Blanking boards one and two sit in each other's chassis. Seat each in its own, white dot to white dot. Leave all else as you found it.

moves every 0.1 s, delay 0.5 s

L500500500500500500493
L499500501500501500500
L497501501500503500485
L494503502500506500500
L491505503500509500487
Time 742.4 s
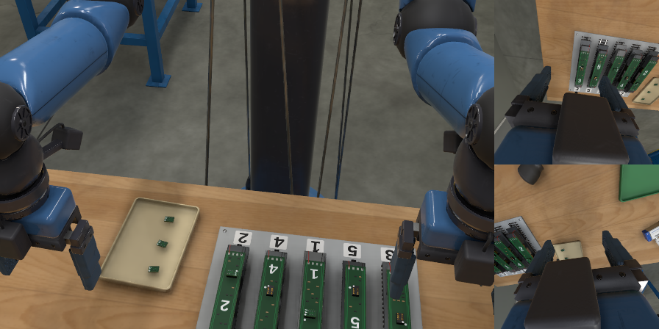C544 R440635342500600500402500520094e450587421 L550626329500600500402500520094e557591405

L488506504500513500500
L486507504500516500493
L484509505500518500500
L483509505500518500493
L484509505500518500500
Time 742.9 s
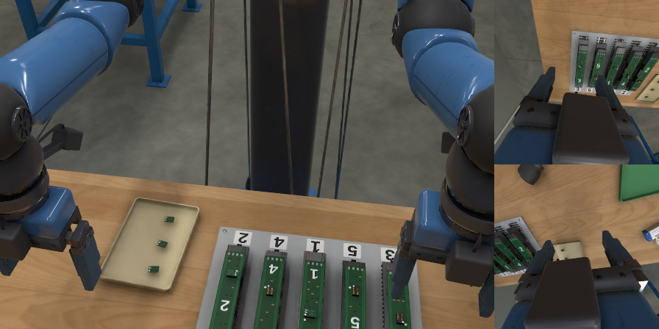C544 R440635342500600500402500520094e450587421 L548627329500600500404500529071e556591406

L484510506500518500492
L484510506500518500500
L484509506500518501493
L484509506500518501500
L485510506500518500492
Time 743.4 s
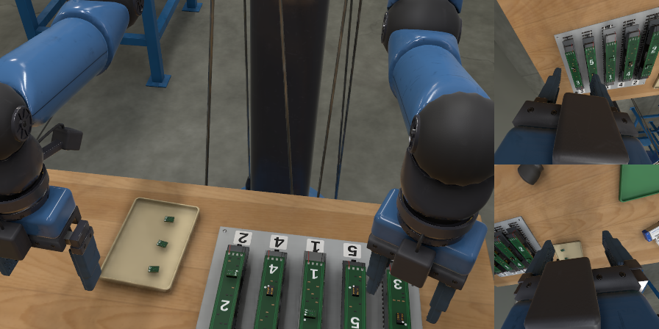C544 R439635342500600500402500520094e450587421 L539632332500600500419500559057e553593408

L485510506500518500500
L485510506500518500493
L486511506500518500500
L486511506500518500493
L486511506500518500500
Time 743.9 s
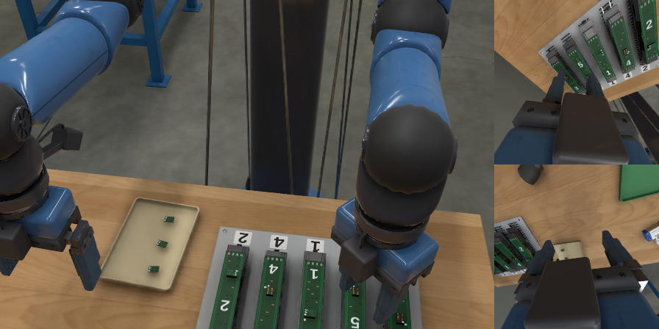C544 R439635342500600500402500520094e450587421 L530638335500600500444500583034e550594411

L486511506500518500500
L488512506500518500500
L489513505500518501500
L491512504500516501500
L494511504500513500500
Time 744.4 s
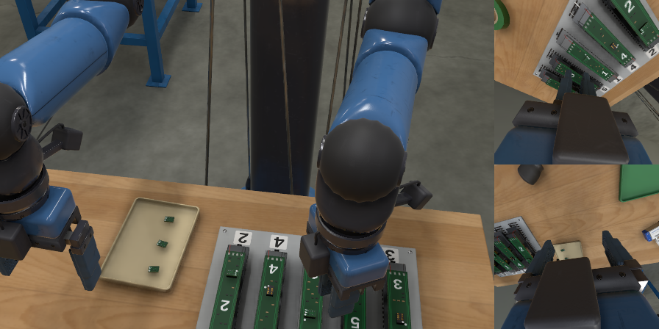C544 R439635342500600500402500520094e450587421 L522644338500600500477500597020e548595413

L496508503500510500500
L498506502500506500500
L500503501500503500500
hold
hold
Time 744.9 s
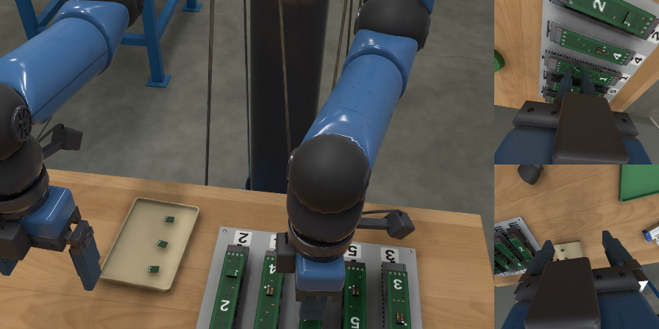C544 R439635342500600500402500520094e450587421 L517650341500600500506500600020e546595415

hold
hold
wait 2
L499503500499500500500
L499506499
L499506500
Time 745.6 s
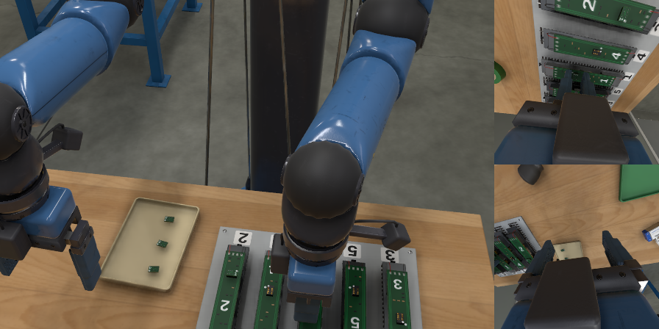C544 R439635342500600500402500520094e450587421 L516652341500600500515500599020e546595415

L500504500
L500503500
hold
L500500500
L500500500500500501480
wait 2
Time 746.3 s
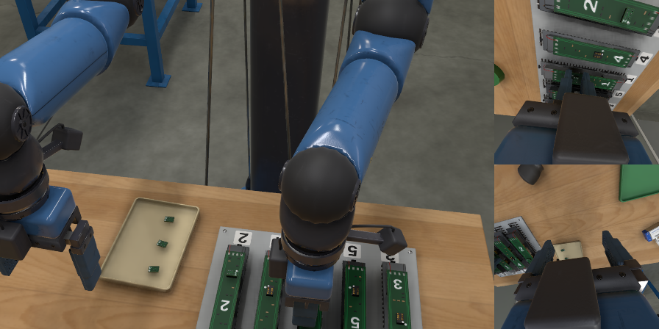C544 R439635342500600500402500520094e450587421 L516655341500600500515500599020e546595415

hold
hold
hold
hold
hold
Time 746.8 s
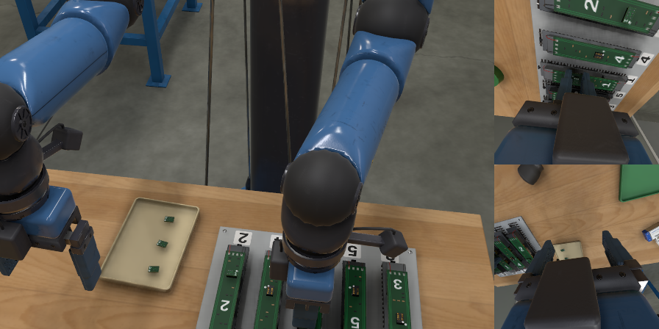C544 R439635342500600500402500520094e450587421 L516655341499600500515500599015e546595415

L500498500
L500497500
L500495500
L500493500
L500492500
L500495501
L500497500
hold
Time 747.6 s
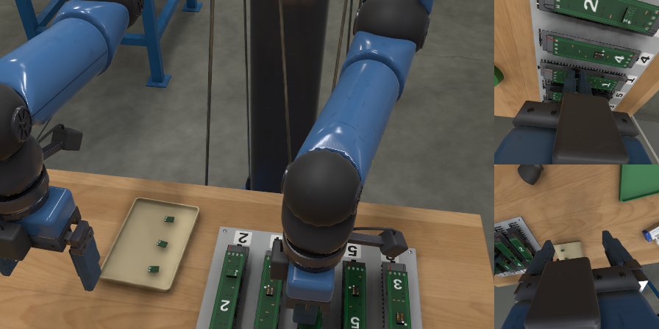C544 R439635342500600500402500520094e450587421 L516655341499600500515500599009e546595415

hold
hold
L500499501500498500500
L500498500500496500500
L499498500500493500500
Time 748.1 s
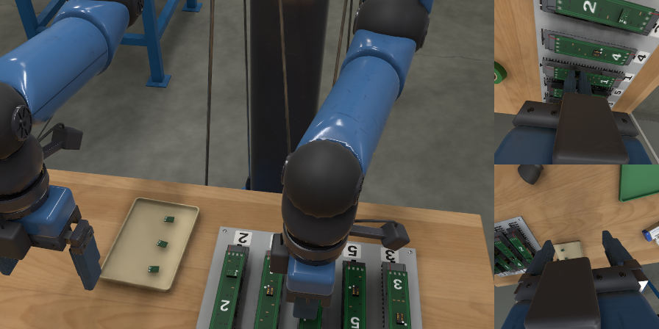C544 R439635342500600500402500520094e450587421 L516652341499600500515500599009e546595415

L497497499500489500500
L495496499500485499500
L495497500500483499500
L494498500500482500500
L494498500500482500500
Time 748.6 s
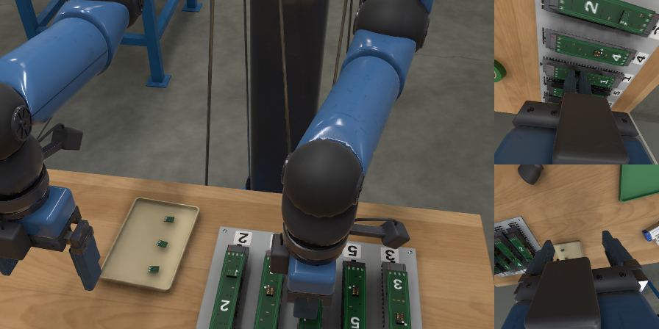C544 R439635342500600500402500520094e450587421 L516652341499600500510500599009e546595415

L494498499500482500500
L494498499500482500500
L494498500500482500500
L494499500500481500500
L494499500500481500500
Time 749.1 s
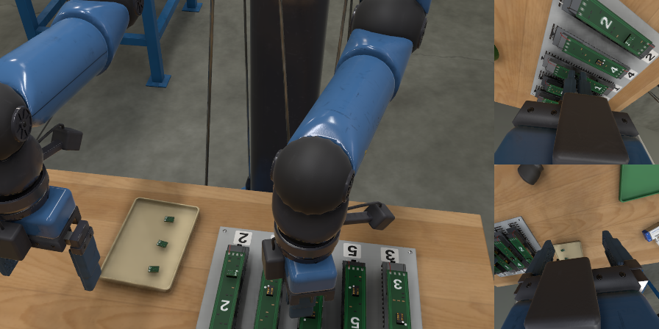C544 R439635342500600500402500520094e450587421 L513651341500600500483500599009e545594414

L494499500500482501500
L495499500500482501500
L495499500500482500500
L494499500500482500500
L494499500500482500500
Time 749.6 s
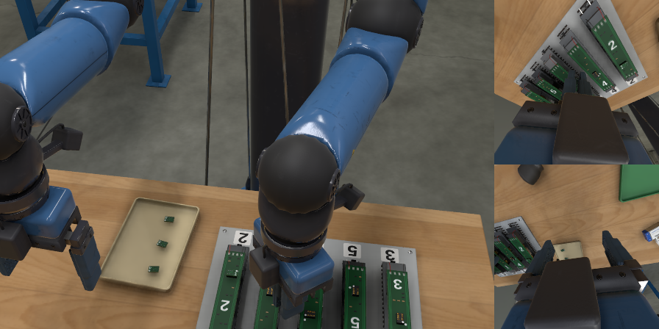C544 R439635342500600500402500520094e450587421 L509650340500600500446500584009e543593413

L495500501500482500500
L496500501500482500500
L496500501500482500500
L495499501500482500500
L495499501500481500500
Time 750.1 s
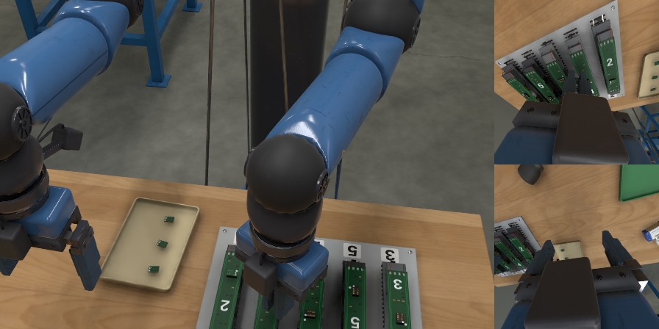C544 R439635342500600500402500520094e450587421 L506650340500600500420500560009e541592412

L495500501500482500500
L495500501500482500500
L495500501500482500500
L496500502499482500500
L496500502499482500500
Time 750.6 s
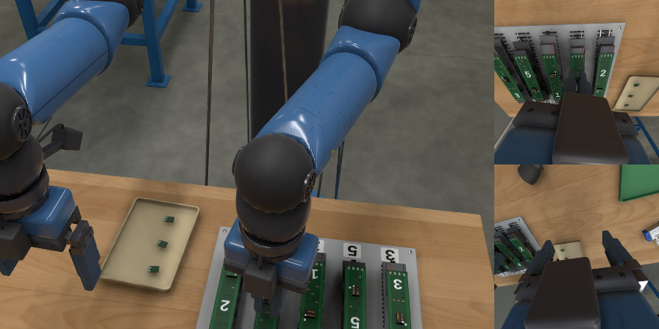C544 R439635342500600500402500520094e450587421 L504649340500600500404500529009e540592412

L495500502500481500500
L495500502500481500500
L495500502500482500500
L495500502500482500500
L495500503500482500500
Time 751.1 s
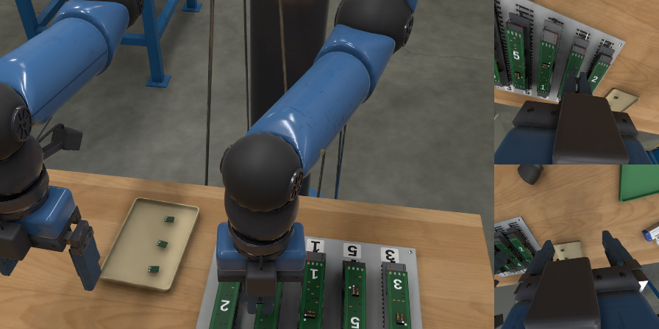C544 R439635342500600500402500520094e450587421 L501650341500600499400500493009e539592412

L496500503500482500500
L496501503500482500500
L495501503500482500500
L495501503500482500500
L495502503500482500500
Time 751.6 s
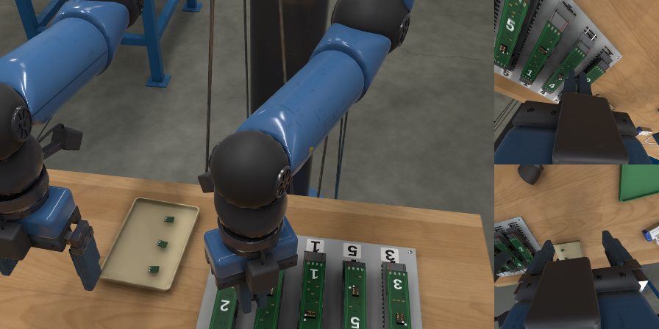C544 R439635342500600500402500520094e450587421 L498650342500600500409500458009e538591412

L495502504500481500500
L495503504499481500500
L496504503499482500500
L496504503500483501500
L497503502500485501500
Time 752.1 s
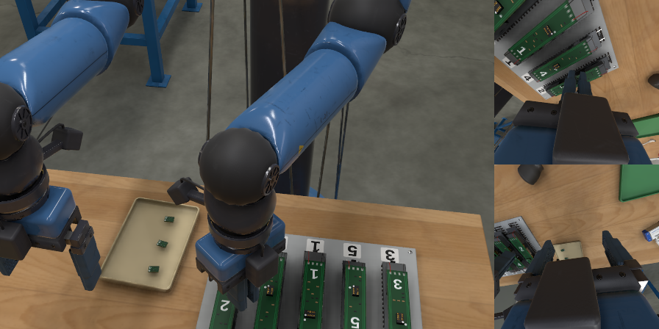C544 R439635342500600500402500520094e450587421 L496651344501600500429500429009e537591412

L499504502500488500500
L500504502500492500500
L500504501500495500500
L500505501
L500505500
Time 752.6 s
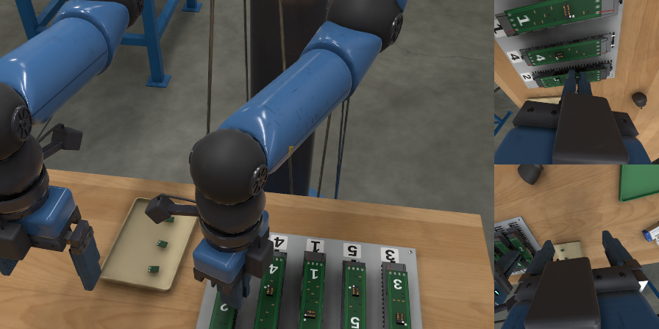C544 R439635342500600500402500520094e450587421 L493653345500600500458500409009e536592413

L500503500
hold
hold
L500501500500500500511
hold
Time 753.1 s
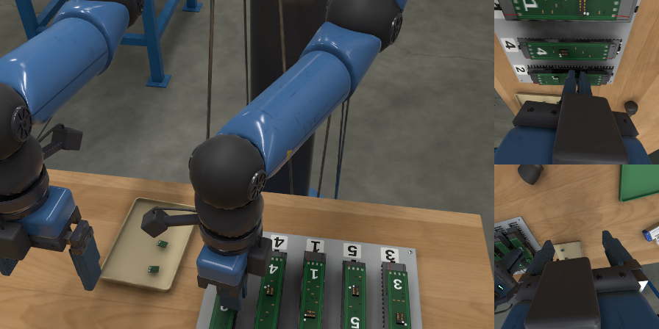C544 R439635342500600500402500520094e450587421 L493655346500600500468500405009e536592413

hold
hold
hold
hold
hold
hold
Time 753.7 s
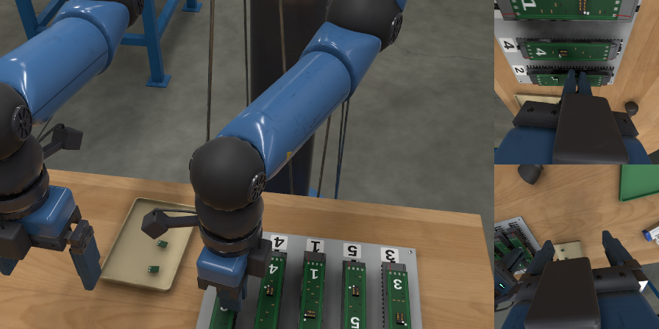C544 R439635342500600500402500520094e450587421 L493656346500600499468500405018e536592413

L500496500
L500492501500499500500
L501488507500496500500
L502487514500493500500
L503493520500491500500
L503499522501490500500
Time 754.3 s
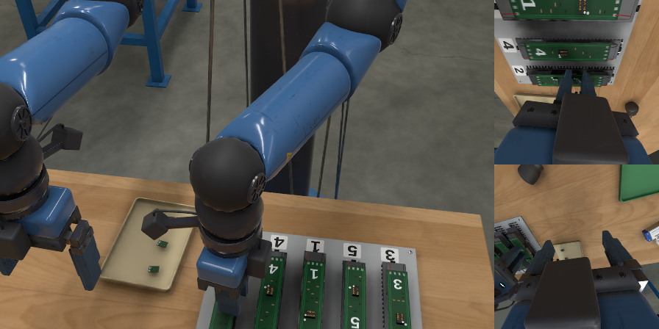C544 R439635342500600500402500520094e450587421 L493655346500600499468500405020e536592413

L502503517501493500500
L501505508500496500500
L500504503
L500502501
hold
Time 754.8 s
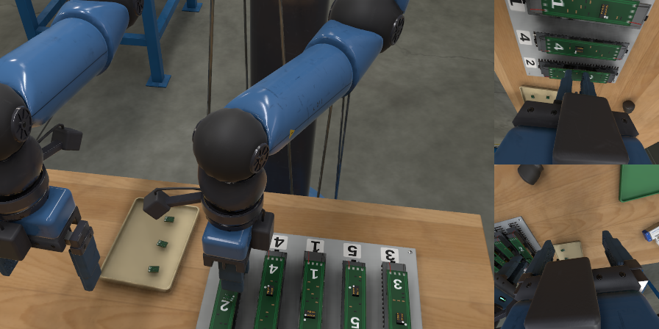C544 R439635342500600500402500520094e450587421 L494651354500600500481500402020e539596420

hold
hold
hold
hold
L499503499500499500500
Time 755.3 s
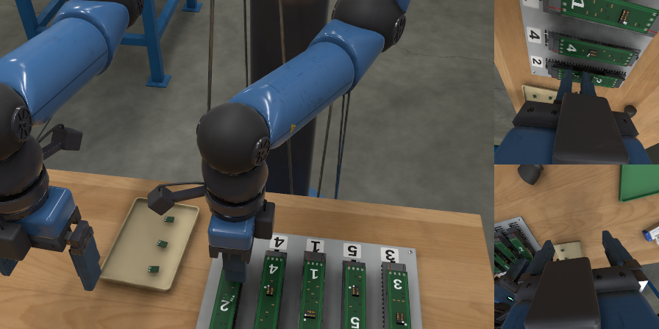C544 R439635342500600500402500520094e450587421 L494653356500600500485500401020e540597422

L499505499
L500505500
L500504501
L500503501
L500502500
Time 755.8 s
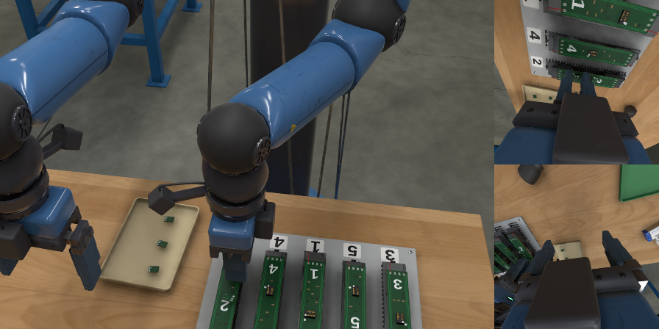C544 R439635342500600500402500520094e450587421 L494653356500600500486500401020e540596422

hold
hold
L500500500500500500480
hold
L500499501
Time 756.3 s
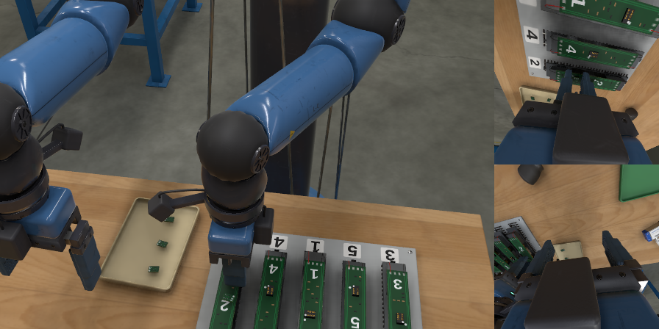C544 R439635342500600500402500520094e450587421 L494655356500600500486500401020e540596422

hold
hold
hold
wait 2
L500499500
L500497500
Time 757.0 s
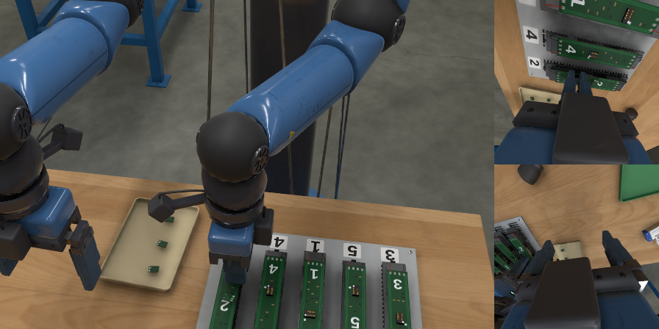C544 R439635342500600500402500520094e450587421 L494655356500600500486500401009e540596422

L500495500
L500493500
L500493501
L501495501
L500497500
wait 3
L501499500500502500500
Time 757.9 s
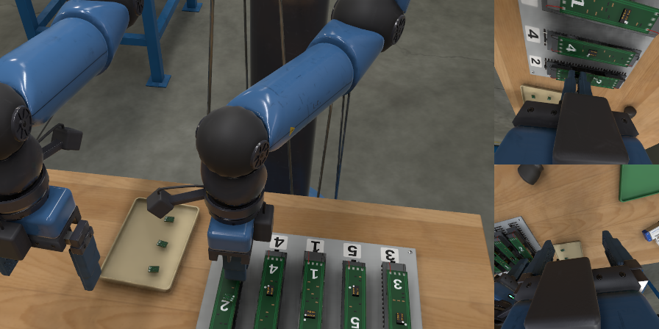C544 R439635342500600500402500520094e450587421 L494653356500600500486500401009e540597422

L501498500500505500500
L501497499500508500500
L502497497500511500500
L503497496500514500500
L504497496500517500500
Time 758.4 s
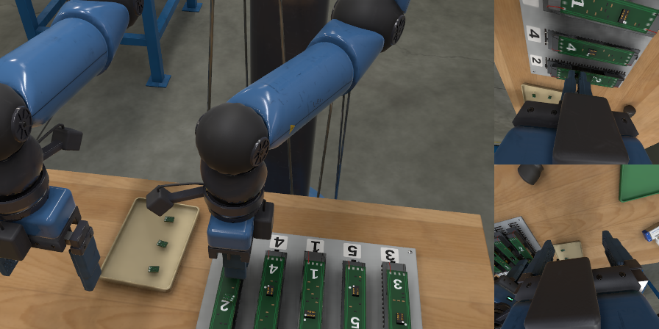C544 R439635342500600500402500520094e450587421 L494652356500600500485500401009e540596422

L505497495500518500500
L506498495500518500500
L506498495500519500500
L505498495500519500500
L504499495500518500500
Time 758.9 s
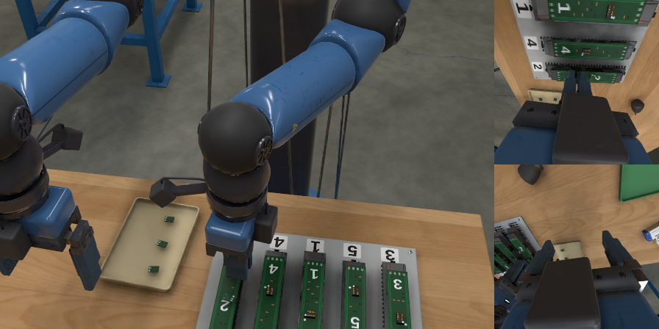C544 R439635342500600500402500520094e450587421 L495651354500600500465500406009e540596421

L504499495500518500500
L505499495500518500500
L505499495500518500500
L504499496500519500500
L504499496500519500500
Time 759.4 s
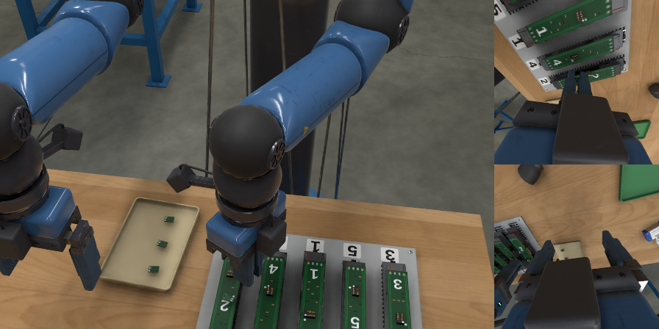C544 R439635342500600500402500520094e450587421 L498650352500600500434500425009e540596419

L504499496500518500500
L504500496500518500500
L505500496500518500500
L505499496500518500500
L504499497500519500500
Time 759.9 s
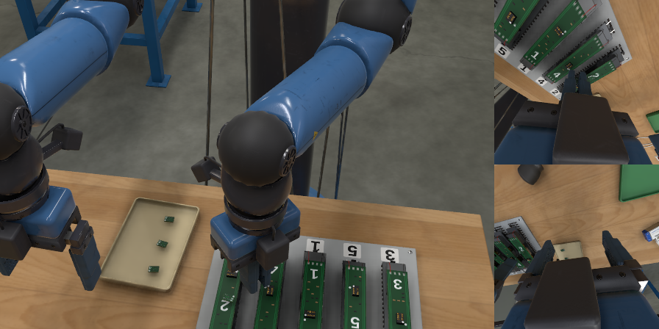C544 R439635342500600500402500520094e450587421 L500650349500600500412500453009e541595418

L504500497500519500500
L504500497500518500500
L504500497500518500500
L504500497500518500500
L504499497500518500500
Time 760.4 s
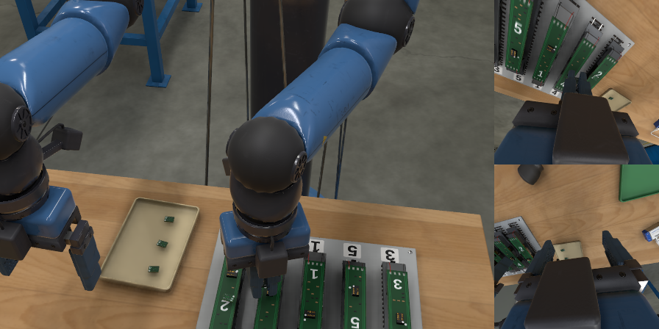C544 R439635342500600500402500520094e450587421 L503649346500600500401500487009e541595416

L504499497500518500500
L504500497500519500500
L504500498500519500500
L504499498500518500500
L505499498500518500500
